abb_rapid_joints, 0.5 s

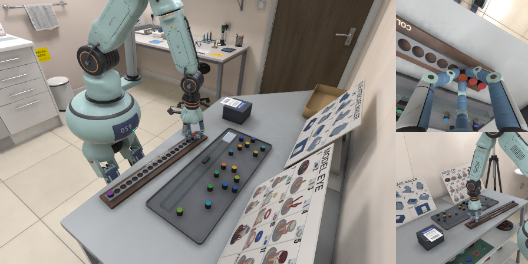R joints -14 31 125 -4 19 -66, 369 100 36, -1 0 -100, 11 99 0, 14, tips 0 -13 146, 14 8 146, -13 8 146. Torso joints 300. Base. Camera 798 -527 604, -44 69 -58, 84 55 2
MoveAbsJ [-14.4,31.2,124.6,-4.2,18.9,-65.6], vmax, fine, tool0;
g_MoveTo 13.9;
Set_thumb [0.0,-13.4,145.9];
Set_index [14.0,7.9,145.7];
Set_middle [-13.2,7.9,145.9];
Set_torso [299.9];
Set_base [0.0,0.0,0.0];

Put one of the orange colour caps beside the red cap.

g_MoveTo 37.8;
Set_thumb [0.0,-26.2,146.3];
Set_index [25.0,14.1,146.1];
Set_middle [-24.3,14.1,146.3];
Set_base [-0.1,0.0,0.0];
